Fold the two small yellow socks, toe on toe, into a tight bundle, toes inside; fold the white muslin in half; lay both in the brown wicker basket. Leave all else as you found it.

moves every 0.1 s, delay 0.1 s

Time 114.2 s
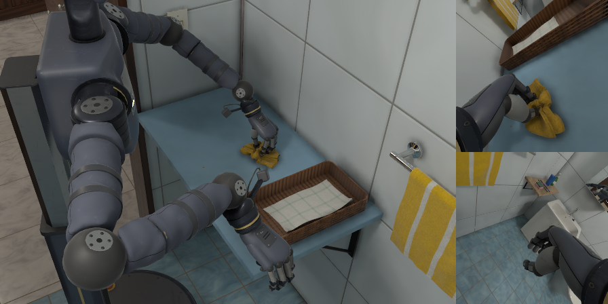C540 R521722418500600500581500442026t515526625i521568625m504567625r488568622l472570609e446655375 L527780586501600499427502568008t514472625i522449626m504449626r488453622l472451610e449691632

hold
Li497526487m503513493
Lt506456477m500515493
Lm500515492
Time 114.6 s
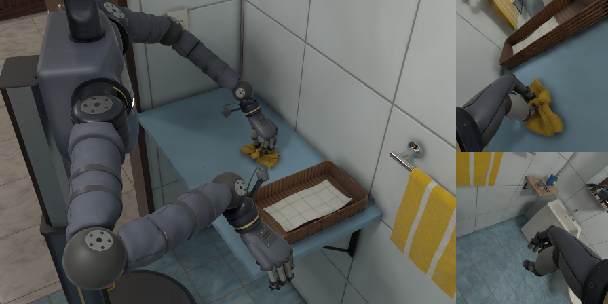C540 R521722418500600500582500442026t515526625i521568625m504567625r488568622l472570609e446655375 L526780586501600499427501568005t515468625i521448626m504448626r488453622l472451610e448691632

Lt506455476i497527486
Lm501515492
L499501501
L499492501e500492504
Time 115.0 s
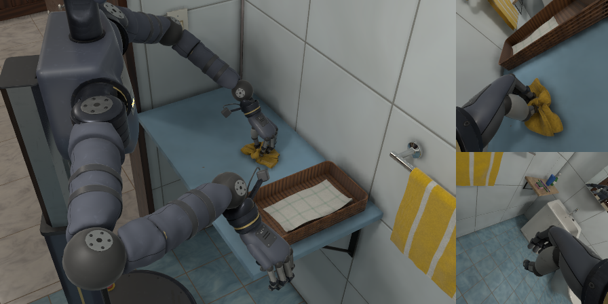C540 R521722418500600500582500442026t515526625i521568625m504567625r488568622l472570609e446655375 L526780586501600499427502568005t514468625i521448626m503449626r488453622l472451610e448691632

L499482500e499487507
L500473500m500516491e497483510
L499468499
L498465495500501501500
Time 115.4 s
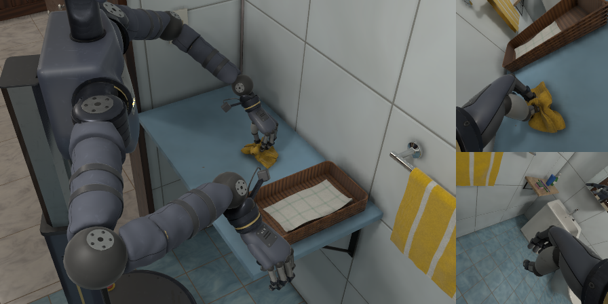C540 R521722418500600500582500442026t515526625i521568625m504567625r488568622l472570609e446655375 L526774586501600499427501568005t515467625i521447626m505448627r488453622l472451610e448686635

L497466491
L496469485502503502500
L494473480503504503500
L494476479502504503500
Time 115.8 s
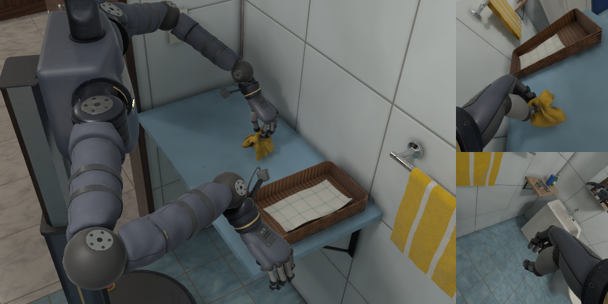C540 R521722418500600500582500442026t515526625i521568625m504567625r488568622l472570609e446655375 L525759582500600501428499570004t514467625i521447626m503449627r488453622l472451610e447680638

L495481482502503502500
L497489490
hold
hold
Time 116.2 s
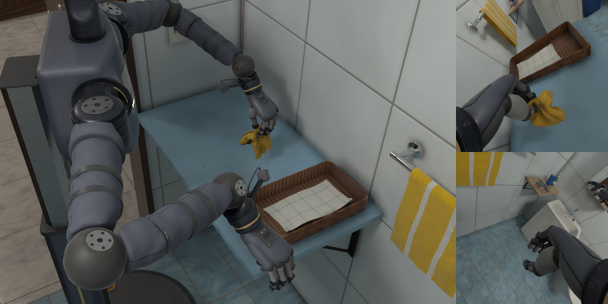C540 R521722418500600500582500442026t515526625i521568625m504567625r488568622l472570609e446655375 L523751575497600504432495573004t515467625i521447626m503449627r488453622l472451610e449677638

hold
hold
hold
hold
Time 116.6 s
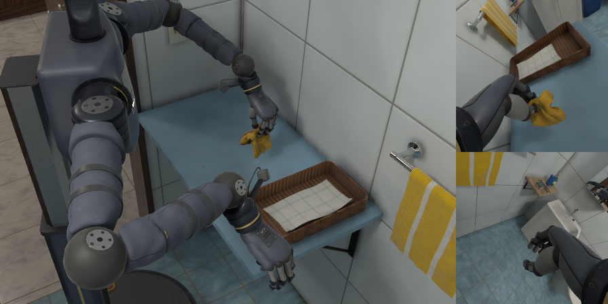C540 R521722418500600500582500442026t515526625i521568625m504567625r488568622l472570609e446655375 L523751575497600504431495573004t515467625i521447626m503449627r488453622l472451610e449677638

hold
hold
hold
hold
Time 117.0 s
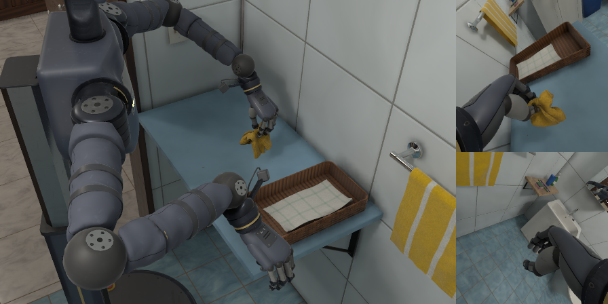C540 R521722418500600500582500442026t515526625i521568625m504567625r488568622l472570609e446655375 L523751575497600504431495573004t515467625i521447626m503449627r488453622l472451610e449677638

hold
hold
hold
hold
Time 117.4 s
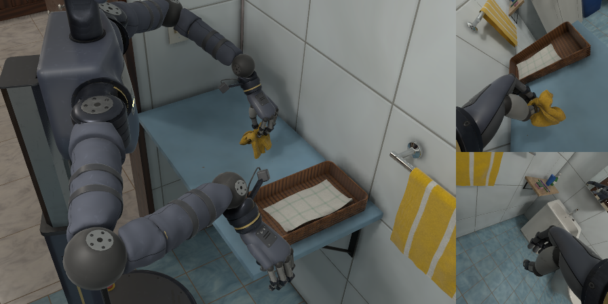C540 R521722418500600500582500442026t515526625i521568625m504567625r488568622l472570609e446655375 L523751575497600504431495573004t515467625i521447626m503449627r488453622l472451610e449677638

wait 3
L494497485501503502500
L489494469503505503500e515497493
L485492457505507504500
L483492452505508504500
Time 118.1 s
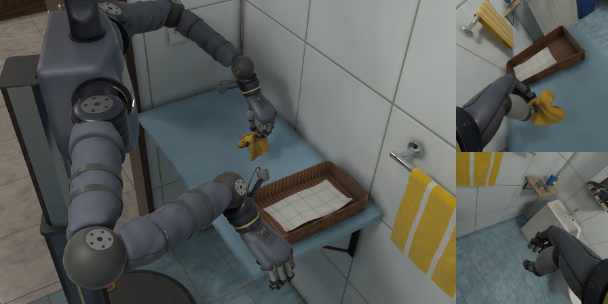C540 R521722418500600500582500442026t515526625i521568625m504567625r488568622l472570609e446655375 L519749567494600507435491576004t515467625i521447626m503449626r488453622l472451610e455677635

L482492449505509504500
L482492449506509505500
L484493450506508505500
L489496450506507504500
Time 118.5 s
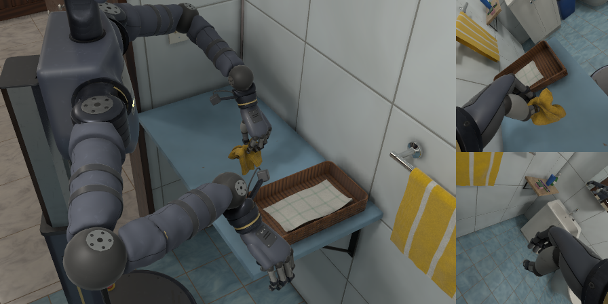C540 R521722418500600500581500442026t515526625i521568625m504567625r488568622l472570609e446655375 L513746548490598515445482582004t515467625i521448626m503449626r488453622l472451610e465678628

L499504451507505504500e537504455
L508513455508503505500e535505449
L512521465506502504500e524509456
L511526476504501502500
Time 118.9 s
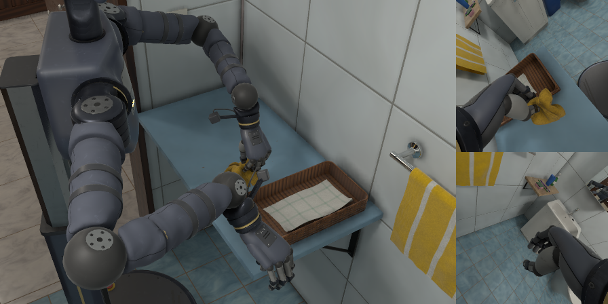C540 R521722418500600500582500442026t515526625i521568625m504567625r488568622l472570609e446655375 L511748527485595526454470583004t516467625i521448626m503450626r488453622l472451610e480681609

L508529486i497528486
L505530491
L506528488
L509525482t505454476
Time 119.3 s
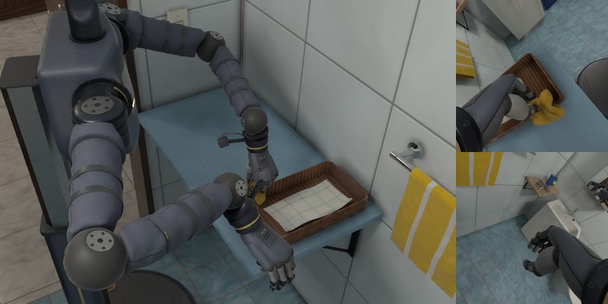C540 R521722418500600500582500442026t515526625i521568625m504567625r488568622l472570609e446655375 L515762519483594530455466582004t516468625i521448626m503450626r488453622l472451610e484689594

L513520477
L514516474
L513513474
L513511476
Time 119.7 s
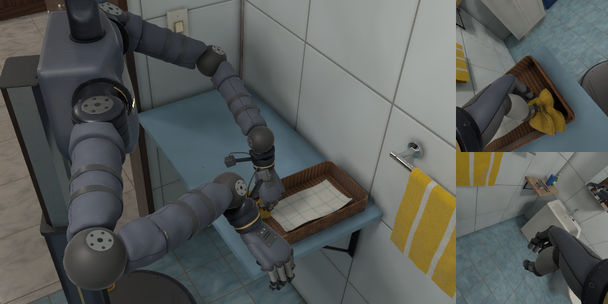C540 R521722418500600500581500442026t515526625i521568625m504567625r488568622l472570609e446655375 L520770510483594530455466582004t516468625i521448626m503450626r488453622l472451610e485692584

L512511479
L509510483
L505506490
hold
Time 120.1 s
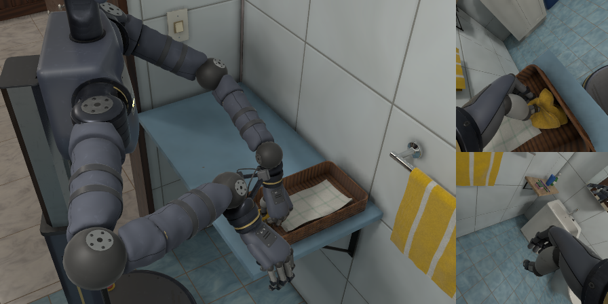C540 R521722418500600500581500442026t515526625i521568625m504567625r488568622l472570609e446655375 L525775501483594530455466582004t516468625i521448626m503450626r488453622l472451610e485695571

hold
hold
hold
L500500500
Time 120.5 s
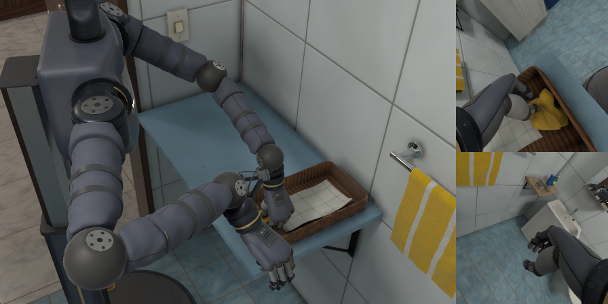C540 R521722418500600500582500442026t515526625i521568625m504567625r488568622l472570609e446655375 L526775500483594530455466582004t516468625i521448626m503450626r488453622l472451610e485695570

hold
hold
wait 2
Lt505455477i497526487m502514493r500499500
Lt503469486i499515493m501504496r499492501l499494500e498503499
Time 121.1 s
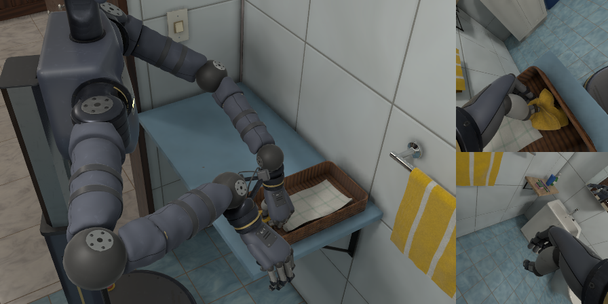C540 R521722418500600500582500442026t515526625i521568625m504567625r488568622l472570609e446655375 L526775500483594530455466582004t516468625i521448626m503450626r488453622l472451610e485695570

Lt500494497i500494499m501489499r499481501l498482501
Lt499511499i499482500m500476501r499475500l499475500
Lt498514499i496479499m501480499r500481499l501483500
Lt499517500i496481498m500485499r501489499l501491499
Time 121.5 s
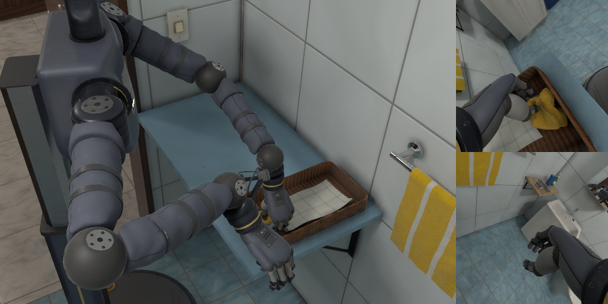C540 R521722418500600500581500442026t515526625i521568625m504567625r488568622l472570609e446655375 L526775500483594530455466582012t516467624i523441626m504439626r487437623l470436610e485696570

Lt499508500i498492499m500496499l501495499
Lt500501500i499499500
Lm500501500
L500499500l501499500e497505500
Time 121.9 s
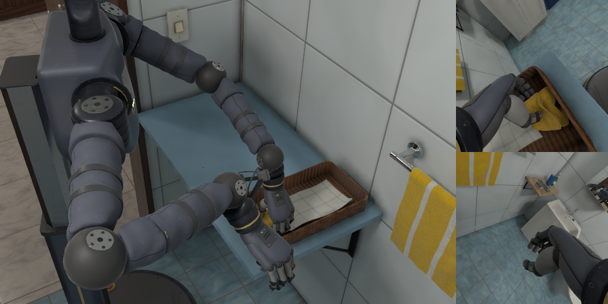C540 R521722418500600500582500442026t515526625i521568625m504567625r488568622l472570609e446655375 L526775500483594530455466582042t515482624i520425625m504426625r488426622l472425609e485696570

Le496507500
hold
L500496500
L502485497
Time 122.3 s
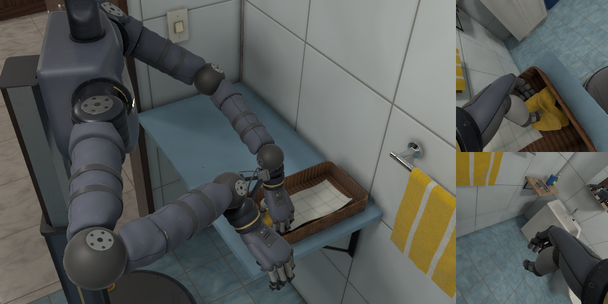C540 R521722418500600500582500442026t515526625i521568625m504567625r488568622l472570609e446655375 L526775500483594530455466582039t515480624i521426625m504426625r488426622l473424609e484698570

L503474496500499500500
L499468500498496499500
L494465508495493497500
L487462520492490494500
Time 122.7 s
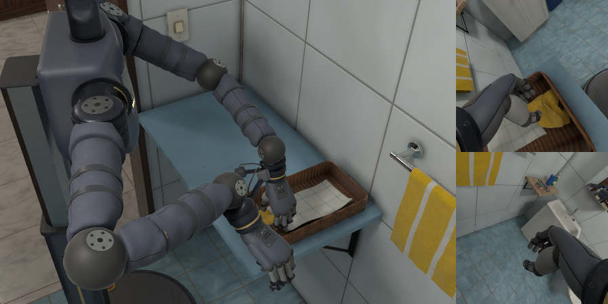C540 R521722418500600500582500442026t515526625i521568625m504567625r488568622l472570609e446655375 L526763499484595527451469581039t515480624i521426625m504426625r488426622l473424609e485694577

L481461530490487493500
L475466537490485493500
L471473540492485494500
L469479541494486495500e471499552
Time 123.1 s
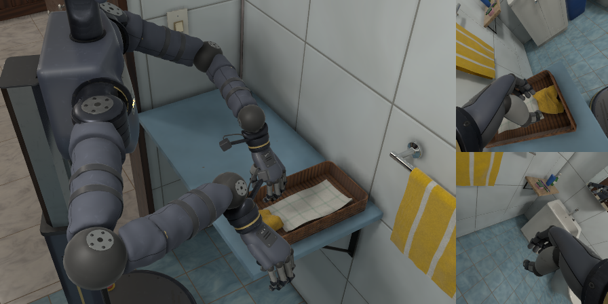C540 R521722418500600500582500442026t515526625i521568625m504567625r488568622l472570609e446655375 L517748512491599511433486573039t515480624i521426625m504426625r488426622l473424609e477693603

L468484542496487496500e468498548
L468488542497487496500e463499545
L469489541497487496500e461498540
L473491535497490497500e465496532
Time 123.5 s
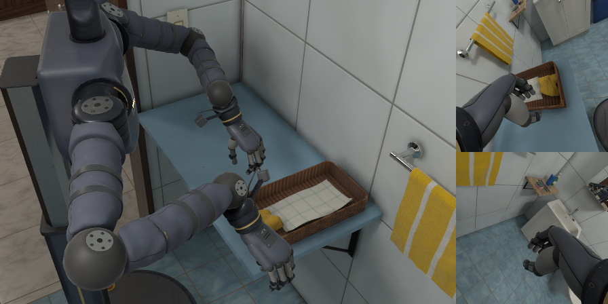C540 R521722418500600500581500442026t515526625i521568625m504567625r488568622l472570609e446655375 L504741530497600503419496558039t515480624i521426625m504426625r488426622l473424609e461692623

L480493525498493498500e473496523
L490497512500496499500e487497511
L498500503e498499502
hold
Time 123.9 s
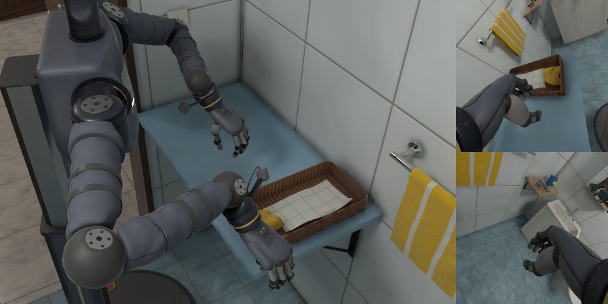C540 R521722418500600500582500442026t515526625i521568625m504567625r488568622l472570609e446655375 L497738538501600500414501551039t515480624i521426625m504426625r488426622l473424609e454691629

hold
hold
hold
hold
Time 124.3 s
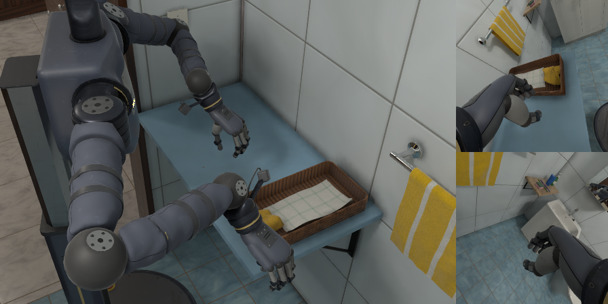C540 R521722418500600500582500442026t515526625i521568625m504567625r488568622l472570609e446655375 L497738538500600500414500551039t515480624i521426625m504426625r488426622l473424609e454691629

hold
hold
hold
hold
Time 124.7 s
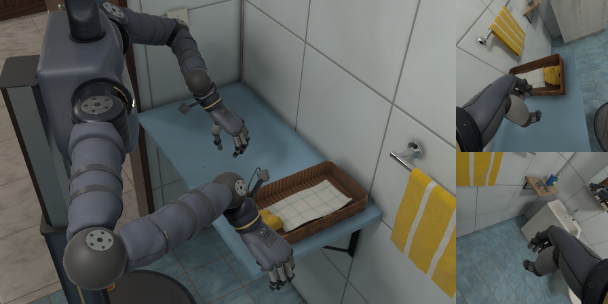C540 R521722418500600500582500442026t515526625i521568625m504567625r488568622l472570609e446655375 L497738538500600500414500551039t515480624i521426625m504426625r488426622l473424609e454691629

hold
hold
hold
hold
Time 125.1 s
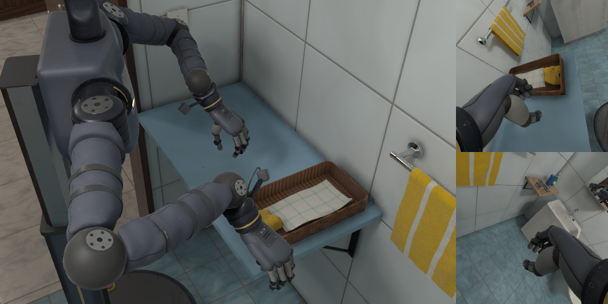C540 R521722418500600500582500442026t515526625i521568625m504567625r488568622l472570609e446655375 L497738538500600500414500551039t515480624i521426625m504426625r488426622l473424609e454691629

hold
hold
hold
hold
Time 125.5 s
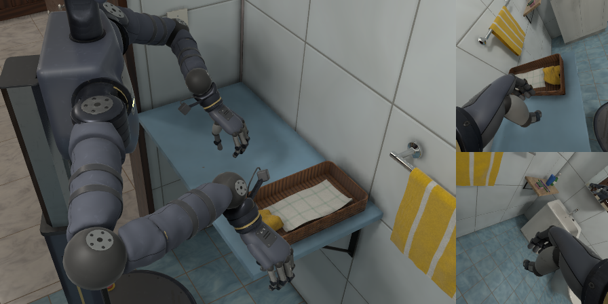C540 R521722418500600500582500442026t515526625i521568625m504567625r488568622l472570609e446655375 L497738538500600500414500551039t515480624i521426625m504426625r488426622l473424609e454691629

done
